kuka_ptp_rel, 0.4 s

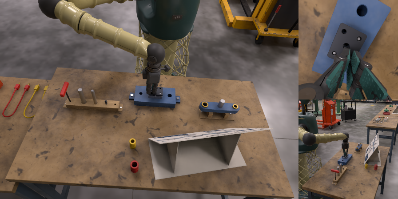R joints 105 53 69 121 93 78 -23, 629 -206 955, 0 0 -100, 100 -2 0, 6. Torso joints 665. Camera 1292 -349 1744, -60 12 -79, 13 99 6

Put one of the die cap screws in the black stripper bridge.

PTP_REL {A1 0.04, A2 -0.08, A3 -0.16, A4 -0.11, A5 -0.03, A6 -0.20, A7 44.01}
GRIP(0.0)
